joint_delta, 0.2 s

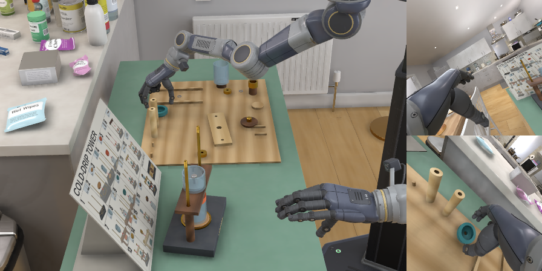R joints 80 60 55 32 -12 -63 -68, 125 -819 55, 0 0 -100, 64 -77 0, 70, tips 15 5 124, 24 89 125, 6 89 125, -10 40 66, -22 39 59. L joints 4 63 -36 38 107 -47 -67, 712 -67 289, 26 -68 -69, -43 56 -71, 96, tips 15 12 123, 21 -106 124, 4 -106 125, -13 -107 122, -28 -104 102. Torso joints 621. Base. Camera 1501 203 1013, -72 -44 -54, -50 86 -3

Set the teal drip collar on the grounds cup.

R501498500496501505499500t500500500i500500500m500500500r500500500l500500500 B500500500
